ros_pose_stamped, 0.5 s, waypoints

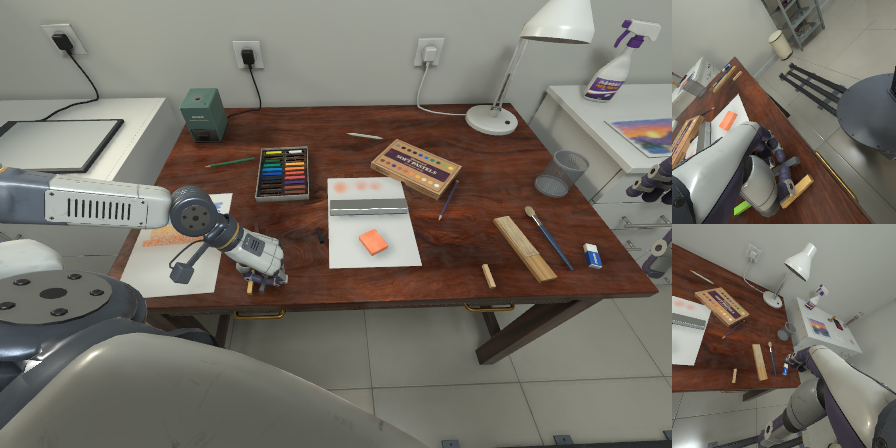R 450 -168 1080, 0 0 -100, 100 0 0, 96, tips 15 -12 123, 21 106 124, 4 106 125, -13 107 122, -28 104 102. L 303 306 761, -3 7 -100, -36 93 7, 0, tips 17 -35 106, 19 -56 107, 7 -43 71, -10 -40 63, -21 -39 57. Base. Camera 117 36 1324, 55 30 -78, 47 -88 0
right_pose: {position: {x: 0.4497, y: -0.1678, z: 1.0802}, orientation: {x: -0.707, y: -0.707, z: 0.001, w: 0.000}}
right_gripper: {position: 0.0960}
right_thumb: {thumb_x: 0.0150, thumb_y: -0.0120, thumb_z: 0.1231}
right_index: {index_x: 0.0211, index_y: 0.1056, index_z: 0.1242}
right_middle: {middle_x: 0.0040, middle_y: 0.1063, middle_z: 0.1253}
right_ring: {ring_x: -0.0125, ring_y: 0.1067, ring_z: 0.1216}
right_little: {little_x: -0.0281, little_y: 0.1044, little_z: 0.1022}
left_pose: {position: {x: 0.3029, y: 0.3058, z: 0.7609}, orientation: {x: 0.182, y: -0.983, z: -0.036, w: 0.007}}
left_gripper: {position: 0.0000}
left_thumb: {thumb_x: 0.0174, thumb_y: -0.0351, thumb_z: 0.1055}
left_index: {index_x: 0.0187, index_y: -0.0558, index_z: 0.1071}
left_middle: {middle_x: 0.0067, middle_y: -0.0432, middle_z: 0.0714}
left_ring: {ring_x: -0.0097, ring_y: -0.0405, ring_z: 0.0633}
left_little: {little_x: -0.0210, little_y: -0.0393, little_z: 0.0571}
base: {forward: 0.0000, left: 0.0000, turn_left: 0.000}

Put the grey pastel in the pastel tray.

right_pose: {position: {x: 0.4493, y: -0.1681, z: 1.0804}, orientation: {x: -0.707, y: -0.707, z: 0.000, w: 0.000}}
left_pose: {position: {x: 0.3801, y: 0.3583, z: 0.8040}, orientation: {x: 0.483, y: -0.875, z: -0.022, w: 0.005}}
left_thumb: {thumb_x: 0.0175, thumb_y: -0.0380, thumb_z: 0.1051}
left_index: {index_x: 0.0196, index_y: -0.0525, index_z: 0.1068}
left_middle: {middle_x: 0.0067, middle_y: -0.0443, middle_z: 0.0667}
left_ring: {ring_x: -0.0097, ring_y: -0.0413, ring_z: 0.0589}
left_little: {little_x: -0.0210, little_y: -0.0403, little_z: 0.0542}
base: {forward: 0.0001, left: -0.0001, turn_left: 0.000}
